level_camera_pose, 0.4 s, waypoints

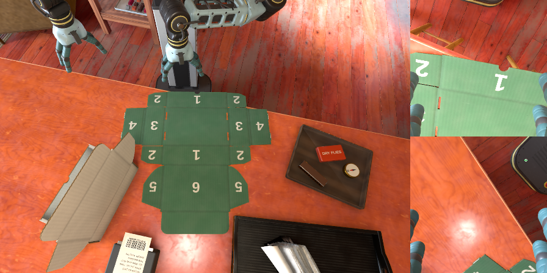R -402 583 538, -7 100 -2, 73 6 68, 112, tips 19 -66 131, 19 66 131, -19 66 131, -19 -66 131. L -69 617 505, 0 100 0, 98 0 19, 112, tips 19 66 131, 19 -66 131, -19 -66 131, -19 66 131. Base. Camera 744, 2 92 39, 100 -2 0
R400646384493600498573506568112t500500500i500500500m500500500r500500500 L483654376500600500598500519112t500500500i500500500m500500500r500500500 B500500500

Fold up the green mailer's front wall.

R429656394501599487488513598112 L483654376500600499598500519112
